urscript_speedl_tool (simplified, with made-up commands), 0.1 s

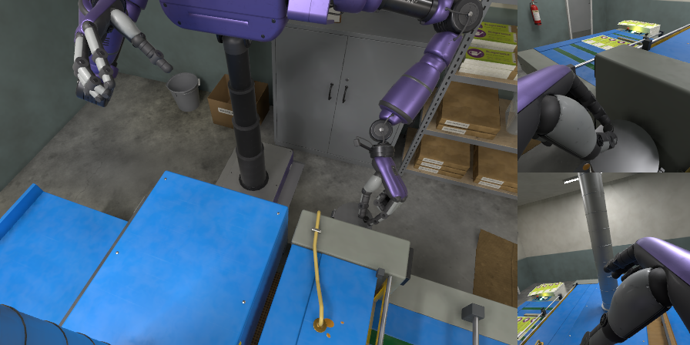R -342 510 698, 57 57 -59, -46 -37 -81, 168, tips 26 -19 216, 37 182 218, 7 183 219, -22 184 213, -49 181 180. L 357 1148 602, -44 79 -42, -63 7 78, 5, tips 26 -60 217, 28 -102 219, 12 -79 109, -18 -74 98, -38 -73 89. Camera 2107, -5 81 59, 100 6 0

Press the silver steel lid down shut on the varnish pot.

right: speedl(in_tool([0.000, 0.000, 0.000, 0.00, 0.00, 0.00]), a=5)
right: rq_move(0)
right: set_thumb([0.000, 0.000, 0.000])
right: set_index([0.000, 0.000, 0.000])
right: set_middle([0.000, 0.000, 0.000])
right: set_ring([0.000, 0.000, 0.000])
right: set_little([0.000, 0.000, 0.000])
left: speedl(in_tool([-0.021, -0.006, 0.019, -0.20, 0.14, -0.15]), a=5)
left: rq_move(255)
left: set_thumb([0.000, 0.000, 0.000])
left: set_index([0.000, 0.000, 0.000])
left: set_middle([0.000, 0.000, 0.000])
left: set_ring([0.000, 0.000, 0.000])
left: set_little([0.000, 0.000, 0.000])
